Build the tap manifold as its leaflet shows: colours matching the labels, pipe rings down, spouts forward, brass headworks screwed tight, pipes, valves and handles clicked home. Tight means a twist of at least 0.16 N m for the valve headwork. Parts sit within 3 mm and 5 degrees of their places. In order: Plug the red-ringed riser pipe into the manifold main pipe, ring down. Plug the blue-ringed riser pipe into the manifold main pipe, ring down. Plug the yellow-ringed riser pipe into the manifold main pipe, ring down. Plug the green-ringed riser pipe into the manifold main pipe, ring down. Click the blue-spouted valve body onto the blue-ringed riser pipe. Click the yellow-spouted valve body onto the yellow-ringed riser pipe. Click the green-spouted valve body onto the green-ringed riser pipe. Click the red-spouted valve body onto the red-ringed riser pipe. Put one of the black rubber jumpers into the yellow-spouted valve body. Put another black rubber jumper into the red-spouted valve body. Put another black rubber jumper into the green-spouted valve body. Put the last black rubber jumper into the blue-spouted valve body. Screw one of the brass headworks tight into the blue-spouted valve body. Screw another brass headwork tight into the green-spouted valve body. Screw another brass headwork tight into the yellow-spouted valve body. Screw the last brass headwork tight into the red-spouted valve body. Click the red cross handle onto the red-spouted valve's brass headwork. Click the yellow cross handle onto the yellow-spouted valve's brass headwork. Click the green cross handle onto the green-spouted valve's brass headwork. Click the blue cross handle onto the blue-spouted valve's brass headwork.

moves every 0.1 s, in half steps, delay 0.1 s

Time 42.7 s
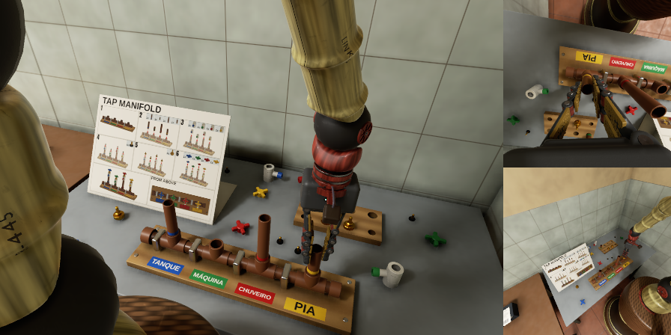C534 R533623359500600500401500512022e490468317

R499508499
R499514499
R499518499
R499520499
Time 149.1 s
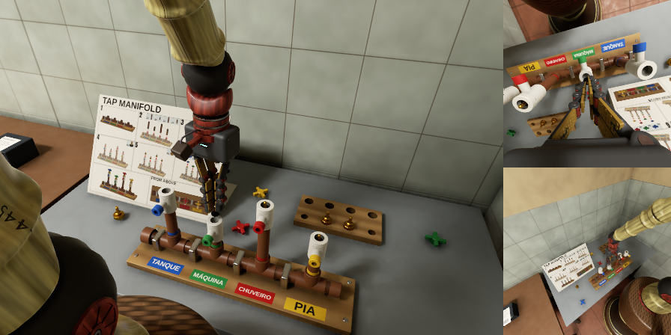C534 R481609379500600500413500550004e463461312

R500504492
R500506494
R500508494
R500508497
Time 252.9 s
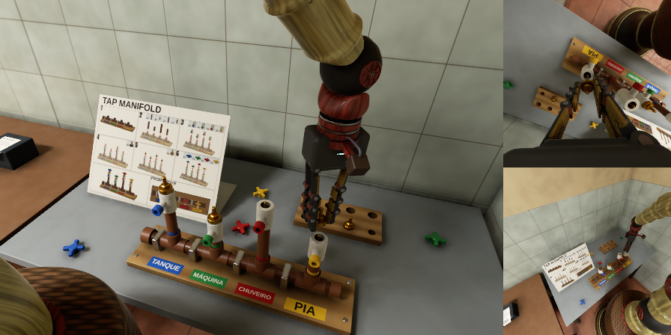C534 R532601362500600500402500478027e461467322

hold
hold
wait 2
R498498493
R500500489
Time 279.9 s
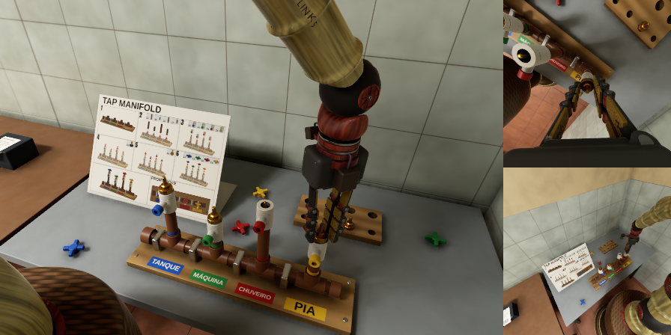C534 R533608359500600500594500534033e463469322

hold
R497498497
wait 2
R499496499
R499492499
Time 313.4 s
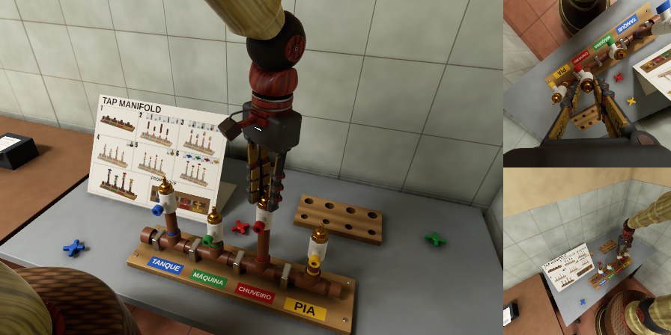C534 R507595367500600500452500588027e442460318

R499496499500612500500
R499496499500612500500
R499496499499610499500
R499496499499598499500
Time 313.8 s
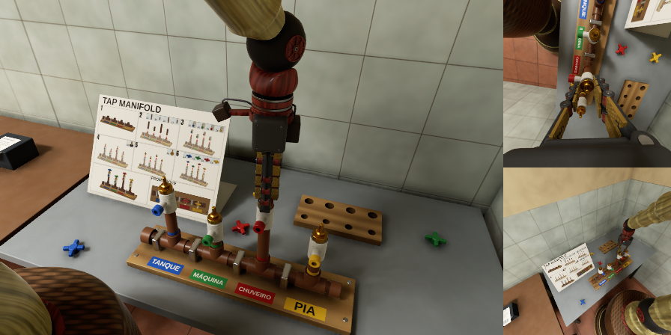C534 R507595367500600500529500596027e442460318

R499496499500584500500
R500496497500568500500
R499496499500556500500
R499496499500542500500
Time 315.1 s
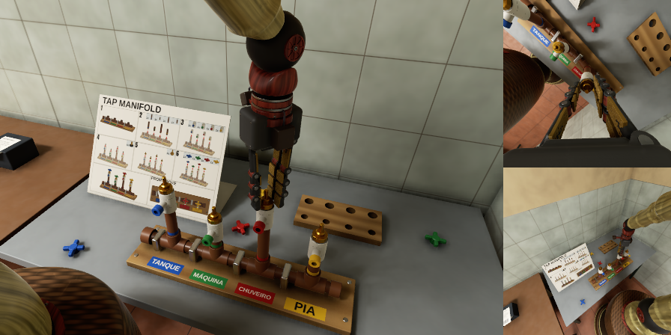C534 R507595368500600500587500549035e443460318

hold
hold
hold
R500492497
R500484497
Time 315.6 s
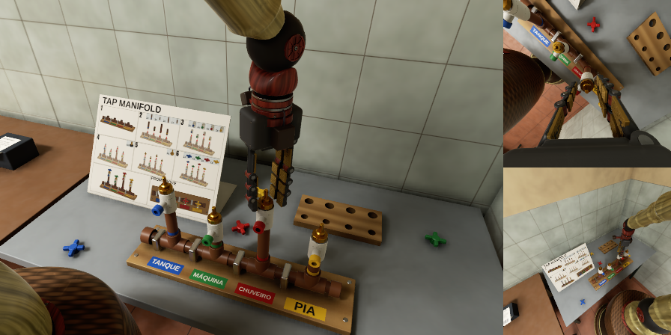C534 R507595367500600500587500549042e442460318

R499466499
R497448497501500499514
R496432499500498500500
R495430506500496500500
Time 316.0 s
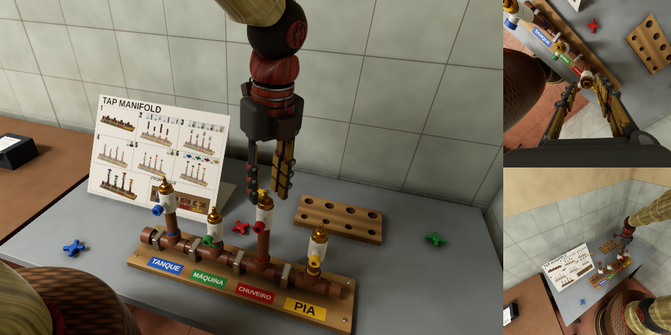C534 R507588367500600500587499549042e438457314

R490458529501490501500
R484498547501482501500
R480542557503476503500
R480570557503474503500
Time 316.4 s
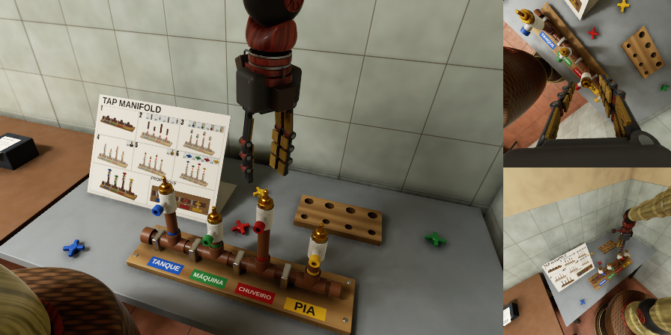C534 R504582374500600501582500557056e439458318

R480586555504472504500
R478592553504470504500
R480594552506470503500
R478594550506470503500
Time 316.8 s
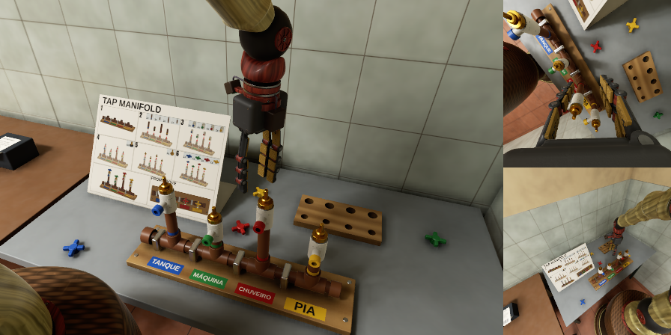C534 R501600387496600502569501573056e448465330

R478596550506470503500
R481596550506470503500
R481596550504470504500
R481594548504472504500
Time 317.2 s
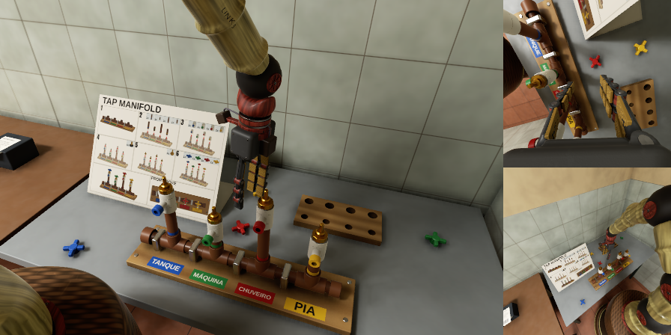C534 R497621398493600503552501586056e456476344

R483586542506478503500
R486576533504486501500
R490558520503494500500
R493544510
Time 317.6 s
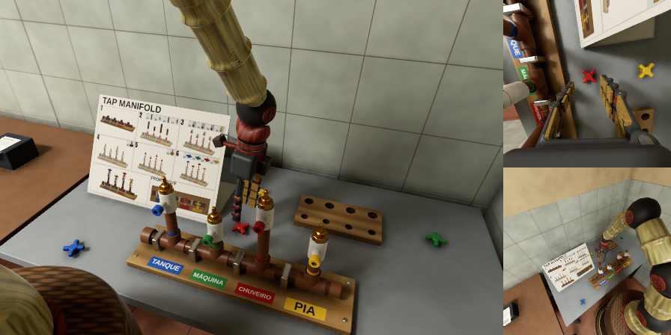C534 R494638406490599503539501592056e461487355

R497524503
R497512497
R500502497
hold
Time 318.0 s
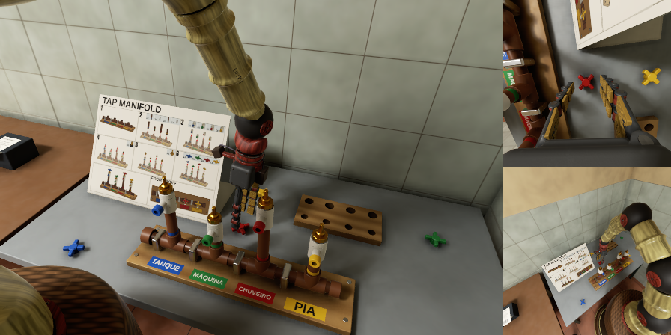C534 R494643407491600504539500592056e462489356

hold
hold
R499504499
R497512497500500500494
R497526497
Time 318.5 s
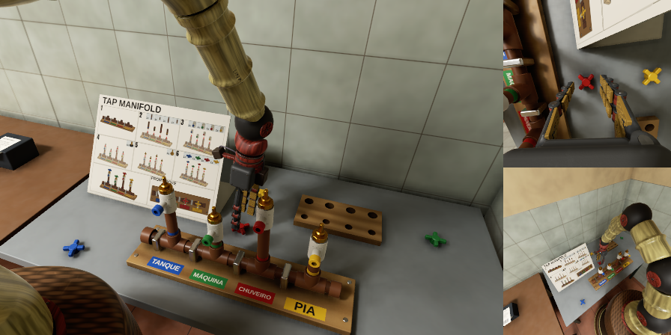C534 R494645407491599504539500592056e463490357

R499534499500502500500
R499528499
R497516497
R497504497501500499500
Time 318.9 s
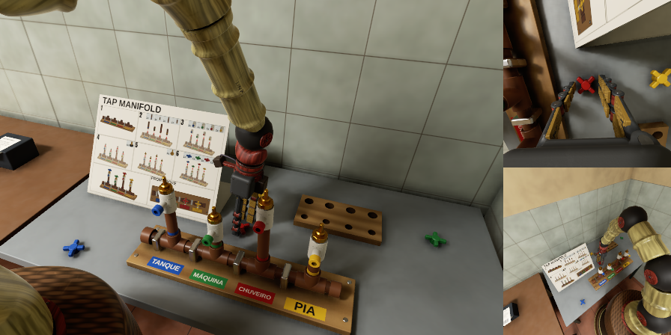C534 R494651407490599503540501592050e465495359

hold
hold
R500498497500500500460
R500498497500500500460
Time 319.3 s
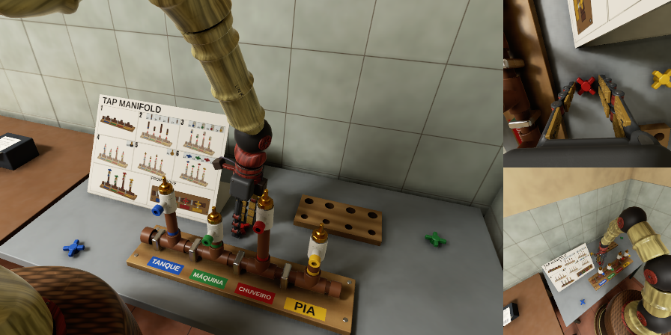C534 R494652407491600504540500592050e465495359

R499496499500500500460
hold
R497496497
R497498497500500500460
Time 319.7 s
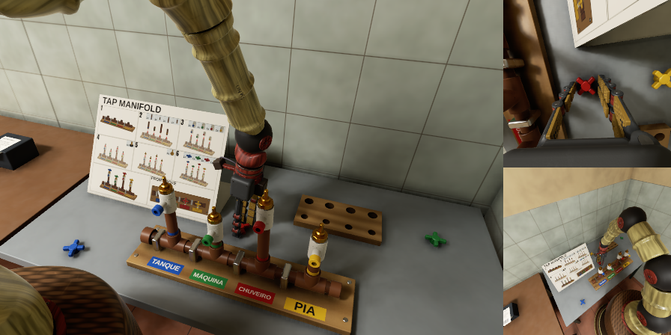C534 R494652407491600504540500592041e465495359

R499496499500500500462
hold
hold
hold
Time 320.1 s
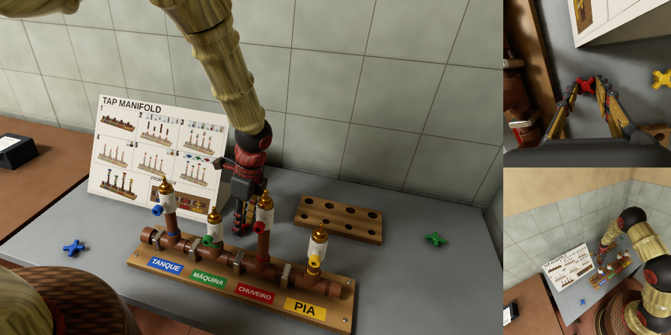C534 R494652407491600503540501592036e465495359

hold
hold
R498492496
R498484496
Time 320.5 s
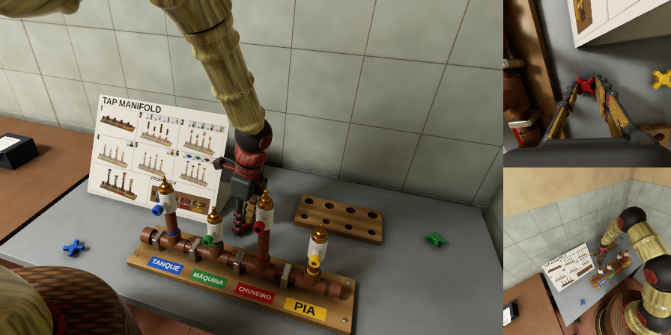C534 R494652407491600504540500592035e465495359

R501468493501498499500
R502450489500496500500
R506428481500486500500
R509412473500476500500
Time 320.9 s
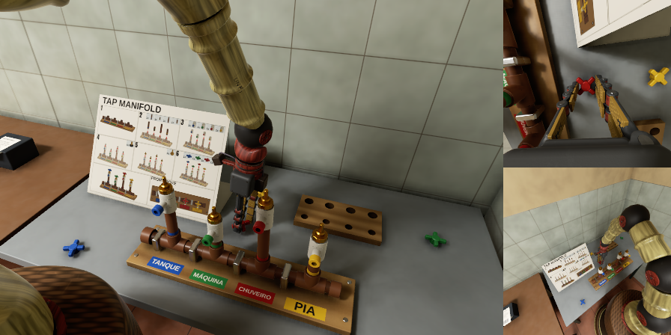C534 R494644406491600504538500593035e462488355

R513402465500470500500
R514398461499466501500
R517398461499464501500
R515398463499464501500
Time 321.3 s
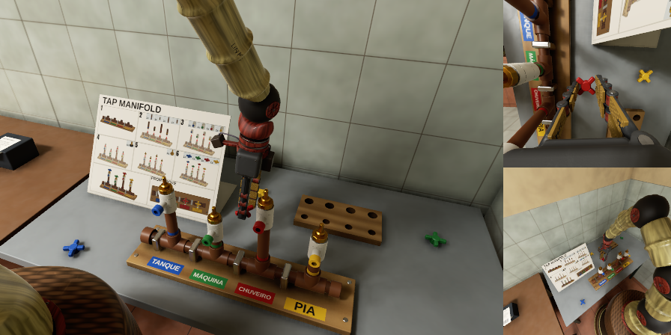C534 R497625399491600503517499599035e457476343

R515398460497464500500
R515396460497464500500
R514396458497464500500
R515396460499464501500
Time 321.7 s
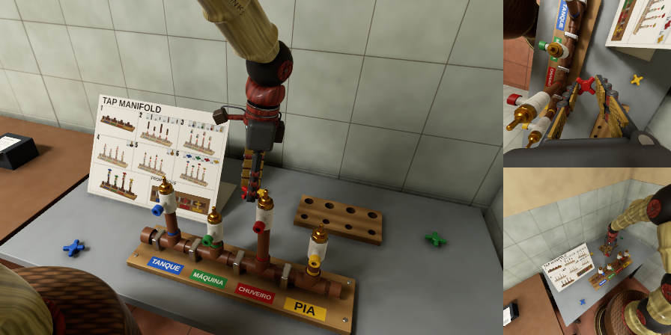C534 R501604391491600500491499600035e450467332

R515400460499464501500
R517406458499466501500
R519418450497468500500
R523434440497472500500
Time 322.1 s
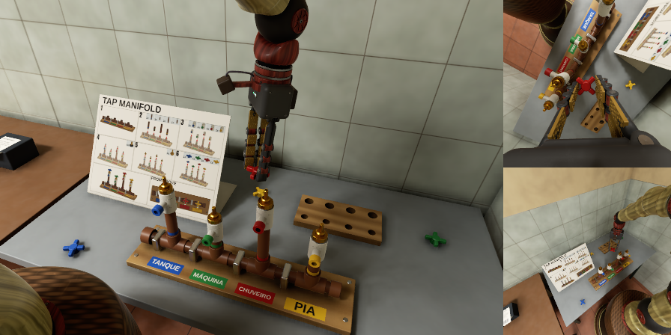C534 R504585383491600498467499594035e444460323

R526458437500480500500
R523480440500488500500
R515504460
R505520483
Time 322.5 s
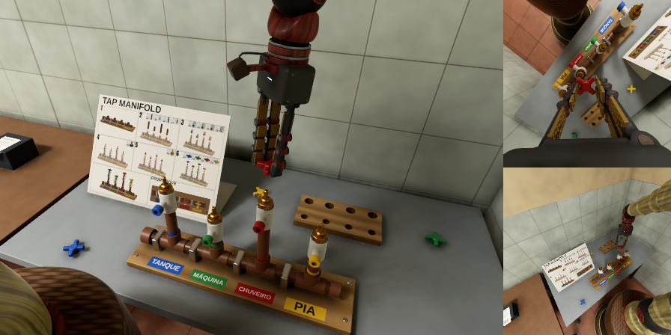C534 R509578370491600497455499589035e443458318

R500522497497500500500
R497512500
hold
hold
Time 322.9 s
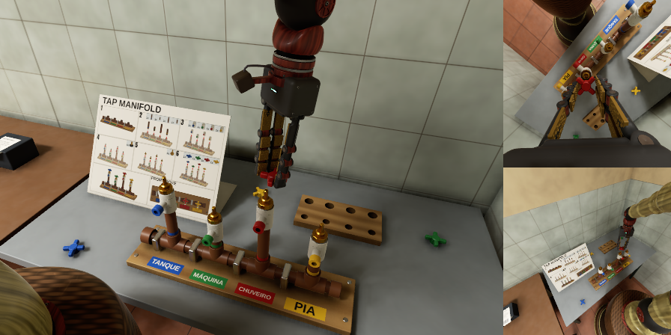C534 R510582370491599495455500589035e444459319

R498496496
hold
hold
hold
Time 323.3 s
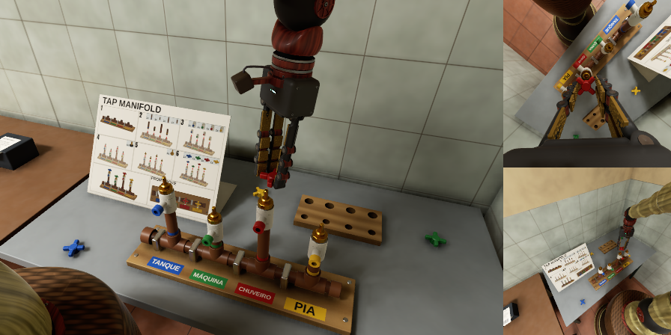C534 R510582370491599495455500589035e444459319

hold
hold
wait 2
R494498497
R490500493
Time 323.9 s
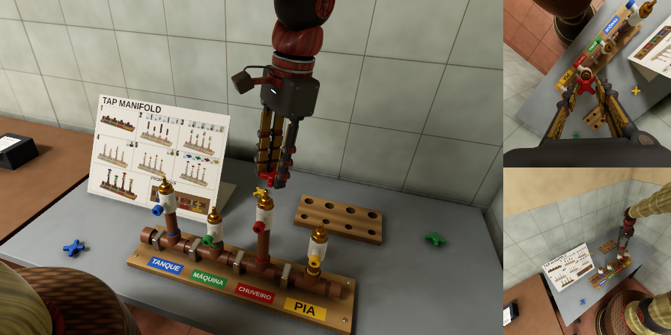C534 R510582370491599495455500589035e444459319

R487502493
R488502492
R488502492
R490502493
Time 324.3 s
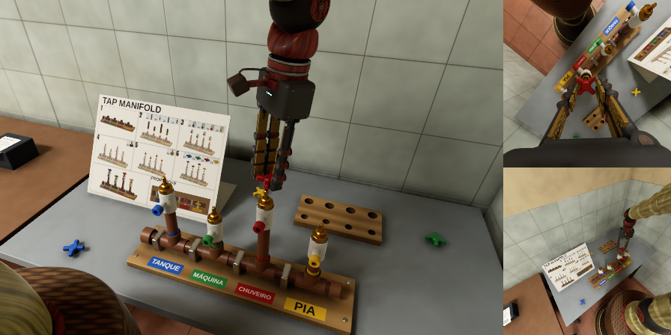C534 R508583369491599495455500589035e443459318

R491504495500498500500
R494506497
R497508497
R497508497
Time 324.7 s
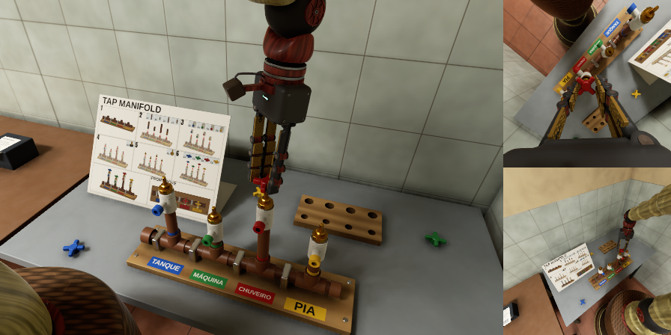C534 R506585368491599495454500589035e443459318

R497508497
R497508497
R497508497
R497510497
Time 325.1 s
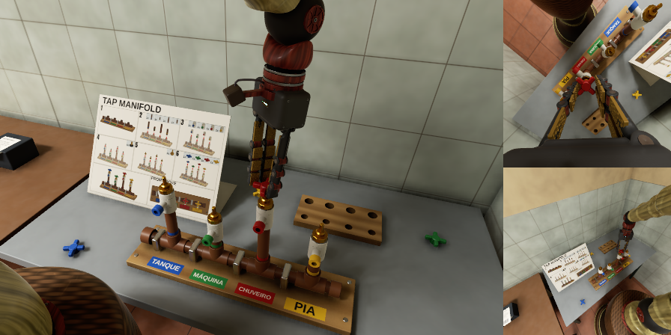C534 R506587368491599495454500589035e444460319

R499510499
R497508497
R497514497
R497518497
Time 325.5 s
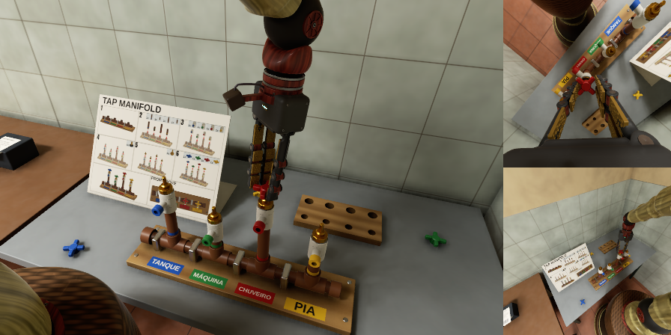C534 R506588368491600495454500589035e445460319

hold
hold
R497504497
R497496497
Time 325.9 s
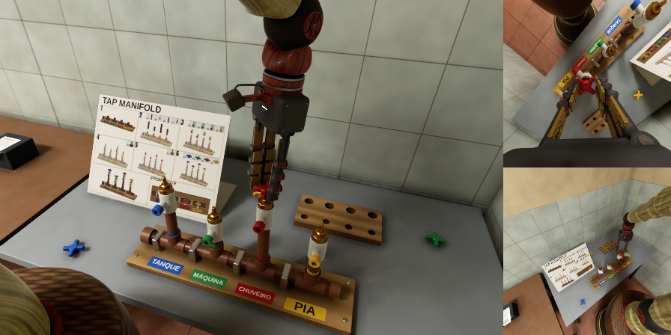C534 R507588368491599495454500589035e445460320

R497494497
hold
hold
R497494497500500500515
R497496497
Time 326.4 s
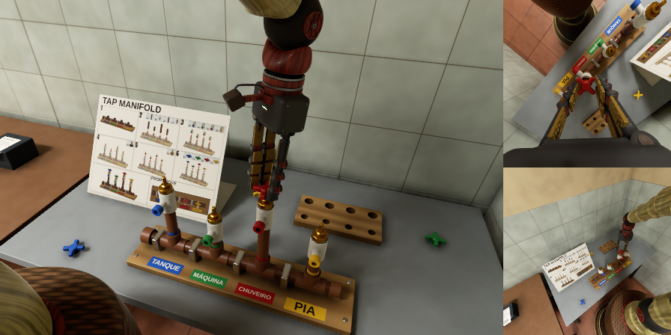C534 R507588368491599495454500589035e444460319

hold
hold
hold
hold
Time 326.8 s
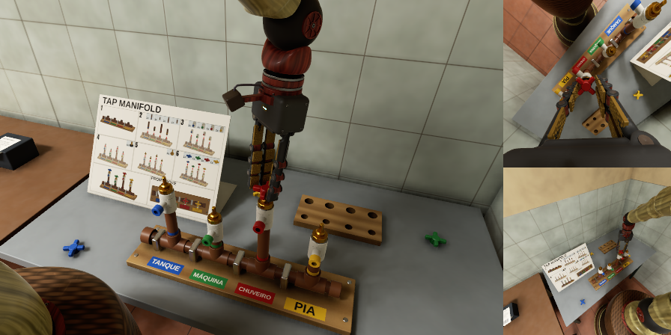C534 R506588368491600495454500589041e444460319

hold
hold
R499492499
R499486499
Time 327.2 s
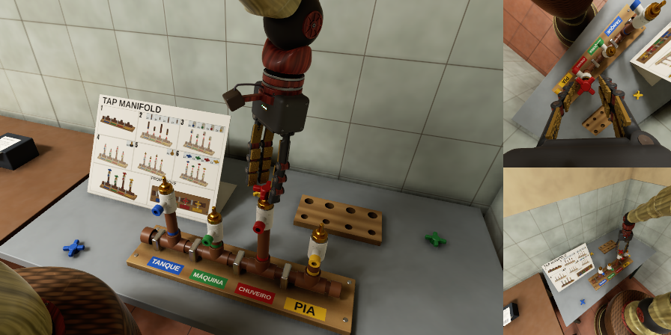C534 R506588368491599495454500589051e444460319

R499470499
R497458503501500499505
R498458528501496499500
R495472558500490500500
